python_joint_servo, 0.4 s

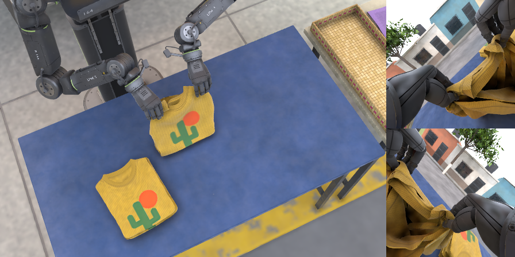R joints 19 15 -44 122 -9 -77 37, 487 -13 960, 33 7 -94, 92 20 34, 1, tips 14 31 105, 18 44 106, 3 44 105, -9 35 100, -23 40 92. L joints 56 56 -84 129 5 -63 79, 487 139 960, 34 -7 -94, -92 19 -34, 0, tips 14 -28 104, 18 -41 105, 3 -37 104, -10 -38 102, -23 -40 92. Torso joints 782. Base. Camera 1172 -218 2268, -40 19 -90, 50 87 -4
right.servo_j([0.326, 0.260, -0.774, 2.121, -0.155, -1.351, 0.652])
right.gripper.move(0.001)
right.move_thumb(0.014, 0.031, 0.105)
right.move_index(0.018, 0.044, 0.106)
right.move_middle(0.003, 0.044, 0.105)
right.move_ring(-0.009, 0.035, 0.100)
right.move_little(-0.023, 0.040, 0.092)
left.servo_j([0.976, 0.985, -1.470, 2.258, 0.089, -1.104, 1.371])
left.gripper.move(0.000)
left.move_thumb(0.014, -0.028, 0.104)
left.move_index(0.018, -0.041, 0.105)
left.move_middle(0.003, -0.037, 0.104)
left.move_ring(-0.010, -0.038, 0.102)
left.move_little(-0.023, -0.040, 0.092)
torso.move(0.782)
base.move(0.000, 0.000, 0.000)

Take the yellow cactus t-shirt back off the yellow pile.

right.servo_j([0.228, 0.286, -0.814, 2.180, -0.223, -1.353, 0.681])
right.gripper.move(0.000)
right.move_thumb(0.020, 0.074, 0.075)
right.move_index(0.015, 0.016, 0.090)
right.move_middle(0.005, 0.031, 0.098)
right.move_ring(-0.010, 0.034, 0.099)
right.move_little(-0.023, 0.041, 0.092)
left.servo_j([0.893, 1.008, -1.496, 2.322, 0.006, -1.143, 1.410])
left.move_thumb(0.020, -0.069, 0.078)
left.move_index(0.014, -0.016, 0.090)
left.move_middle(0.005, -0.026, 0.097)
left.move_ring(-0.010, -0.039, 0.102)
left.move_little(-0.023, -0.041, 0.092)
